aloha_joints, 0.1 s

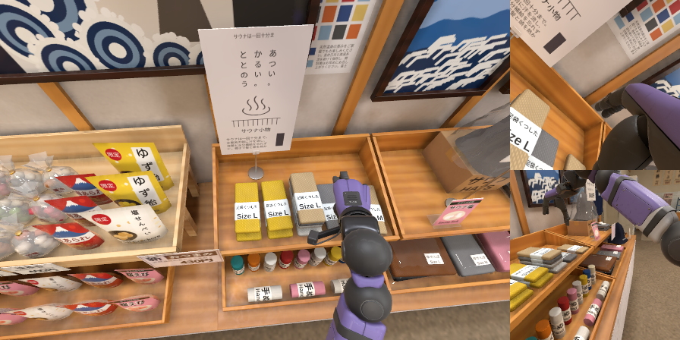R joints 42 12 119 -20 -71 1, 457 -333 1257, 23 -34 -91, 87 -35 35, 93, tips 15 -10 122, 23 103 119, 6 105 123, -8 32 78, -19 32 71. Torso joints 535. Base. Camera 267 -25 1807, 53 -20 -82, -35 -94 0
[0.732, 0.215, 2.072, -0.358, -1.243, 0.014, 1.00, 0.015, -0.010, 0.122, 0.023, 0.103, 0.119, 0.006, 0.105, 0.123, -0.008, 0.032, 0.078, -0.019, 0.032, 0.071, 0.535, 0.000, 0.000, 0.000]

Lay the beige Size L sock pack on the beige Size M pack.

[0.734, 0.215, 2.072, -0.368, -1.242, 0.023, 1.00, 0.015, -0.010, 0.122, 0.023, 0.103, 0.119, 0.006, 0.105, 0.123, -0.009, 0.032, 0.078, -0.018, 0.032, 0.071, 0.535, -0.015, -0.053, 0.105]
